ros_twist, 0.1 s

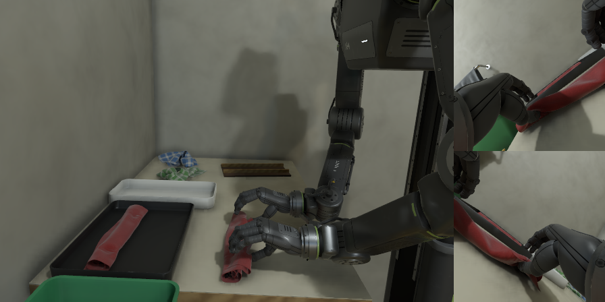R 349 14 33, 77 0 -64, 64 -4 77, 26, tips 12 20 104, 18 58 105, 3 59 105, -10 59 102, -23 61 92. L 353 174 35, 77 -3 -63, -64 -1 -77, 26, tips 12 -20 104, 18 -59 105, 4 -59 105, -10 -59 102, -23 -61 92. Base. Camera 354 750 373, 5 -97 -24, -100 -6 2

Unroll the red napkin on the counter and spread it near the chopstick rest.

right_twist: {linear: {x: 0.000, y: 0.000, z: 0.000}, angular: {x: 0.00, y: 0.00, z: 0.00}}
right_gripper: {position: 0.026}
right_thumb: {thumb_x: 0.000, thumb_y: 0.000, thumb_z: 0.000}
right_index: {index_x: 0.000, index_y: 0.000, index_z: 0.000}
right_middle: {middle_x: 0.000, middle_y: 0.000, middle_z: 0.000}
right_ring: {ring_x: 0.000, ring_y: 0.000, ring_z: 0.000}
right_little: {little_x: 0.000, little_y: 0.000, little_z: 0.000}
left_twist: {linear: {x: 0.000, y: 0.000, z: 0.000}, angular: {x: 0.00, y: 0.00, z: 0.00}}
left_gripper: {position: 0.026}
left_thumb: {thumb_x: 0.000, thumb_y: 0.000, thumb_z: 0.000}
left_index: {index_x: 0.000, index_y: 0.000, index_z: 0.000}
left_middle: {middle_x: 0.000, middle_y: 0.000, middle_z: 0.000}
left_ring: {ring_x: 0.000, ring_y: 0.000, ring_z: 0.000}
left_little: {little_x: 0.000, little_y: 0.000, little_z: 0.000}
cmd_vel: {linear: {x: 0.000, y: 0.000}, angular: {z: 0.00}}
